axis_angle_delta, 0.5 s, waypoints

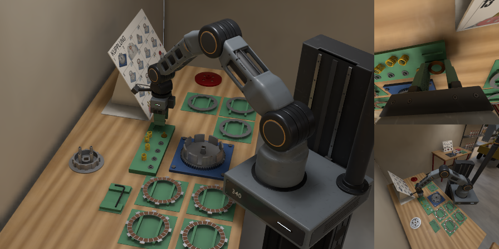R 51 -530 53, 0 1 -100, -82 -57 0, 35. Base. Camera 1065 645 1088, -58 -59 -56, -73 68 4

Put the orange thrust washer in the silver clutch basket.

position: 0.0 20.1 4.1; rotation: 0.92 0.40 -0.06 0.2; gripper: 2.7
base: 0.0 0.0 0.0
